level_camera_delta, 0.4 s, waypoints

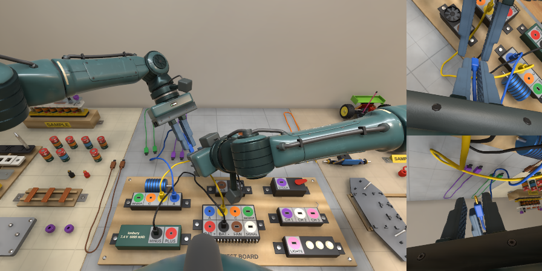R -16 383 340, -46 65 60, -79 -1 -61, 23. L -39 371 364, 40 76 -51, -79 1 -62, 10. Base. Head 0 43. Camera 1296, 0 68 73, 100 0 0

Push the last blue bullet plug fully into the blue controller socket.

R584493478465525492500 L497490494512510505490 B500500500
